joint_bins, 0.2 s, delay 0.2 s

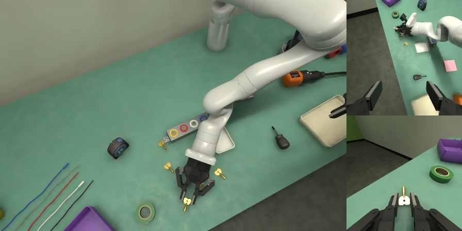R joints 52 75 50 105 9 -42 -60, 745 -144 24, 86 10 -50, 11 -99 0, 24. L joints 14 14 -5 96 -16 53 44, 507 109 309, 23 -33 -92, -81 -58 0, 85. Camera 814 -117 728, -38 -26 -89, -47 88 -6

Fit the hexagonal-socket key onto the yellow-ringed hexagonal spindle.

129 123 131 129 134 130 125 43 128 128 128 128 128 128 128 255
